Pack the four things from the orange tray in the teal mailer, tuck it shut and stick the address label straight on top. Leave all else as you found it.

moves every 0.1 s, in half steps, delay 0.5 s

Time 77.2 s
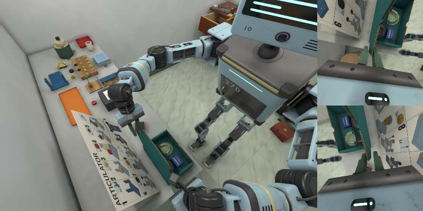C553 R477659329527590465420501440017e498618416 L519659274474590536581500559011e607623270

R500500500500500500497
hold
R500500500500500500497
L500500500500500500507
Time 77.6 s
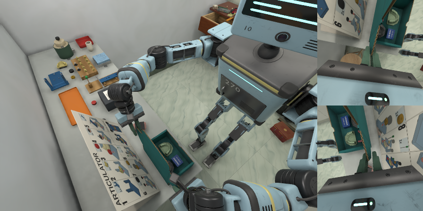C553 R477659329527590465420501440011e498618416 L519659274474590536581500559003e607623270

hold
hold
hold
L500500500500500500507
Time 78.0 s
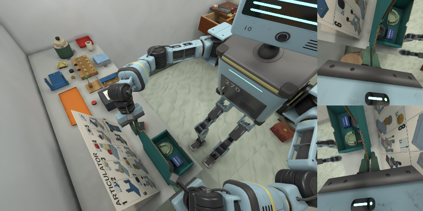C553 R477659330527590465420501440003e498618416 L519659274474590536581500559002e607623270

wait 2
R504500503500512500500 L504500503500490500500
R509500506500524500500 L507500505500478500500
R513500506500530500500 L511500510500470500500
R513500506500534500500 L511500510500466500500
R513500504500536500500e492492535 L508500512500464500500
R513500504500536500500e493488529 L508500512500464500500
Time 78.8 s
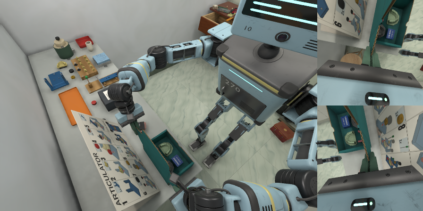C553 R477659330526590465419501441002e498618418 L519659274474590535580500560003e608623269

R513500504500536498500 L508500513502464500500
R514498502500534498500 L506500513502464500500
R514498502500536500500 L504498515500464500500
R514500500500536500500 L504498515500464500500
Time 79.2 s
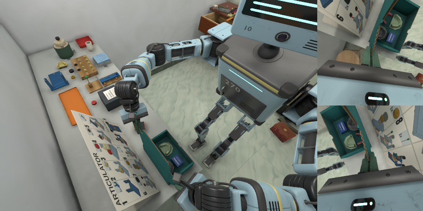C553 R480659331518590460409500459002e496619424 L521659276467590529567500574003e614625266

R514500498500536500500 L504500515500464500500
R514500498500536500500 L502500514500464498500
R517498497500536498500 L502498514500464498500
R515498496500536498500 L502500514500466500500
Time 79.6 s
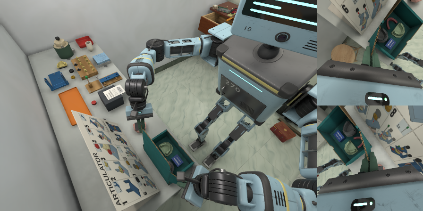C553 R482659332507590457401500485002e495617430 L522659278461590519544500590003e619626264

R515500494500536500500 L500500514500466500500
R515500494500536500500 L497500516500464500500e487490504
R513498494500534500500 L497500516500464500500
R513498492500534500500 L495498515500464500500
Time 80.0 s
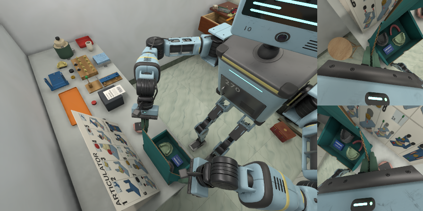C553 R485659332494590456401500512002e495615432 L523659281457590508518500598003e621625263

R514498490500536500500e505488470 L495498515500464500500
R514500490500536500500e507486469 L495500515500466500500
R513500492500534502500 L495502515500466502500
R513502492497534504500 L495502515497466506500
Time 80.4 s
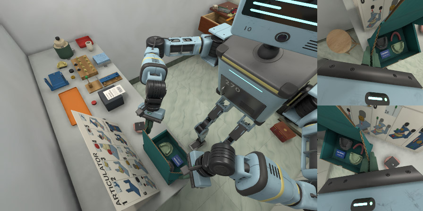C553 R489659331483590460408500539002e495614430 L523659284456590496491500600003e620624263

R515508494493532507500 L499508518494470509500
R517510497487528514500 L501508516489472514500
R518512501483520519500 L505514517486478522500
R517516505480514523500 L508516515484486526500
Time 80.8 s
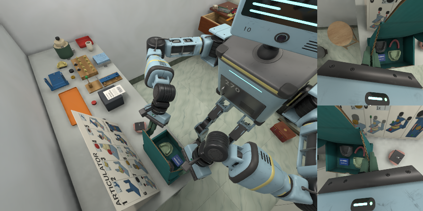C553 R491659329472590466422500563002e496612424 L523659287459590484464500593003e615623265

R515518507480508525500 L510518512481492527500
R513520506479502527500 L511520510479498527500
R513522508479500529500e500522502 L511522510477500529500
R511522508479500529500 L511524510479500527500
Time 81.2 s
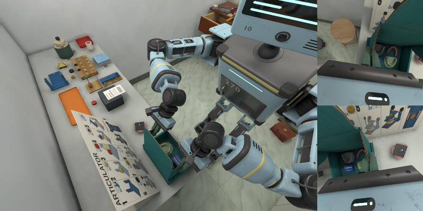C553 R494660328459586469439500580002e497612419 L523660291458586470443500582003e611624268

R507518505484500522500 L507520507484500522500
R506514503489500516500 L503514507487502516500e500498498
R504512501491500515500 L502512511490502512500e480440497
R506512501489498514500e504496487 L503514507490502512500e463394502
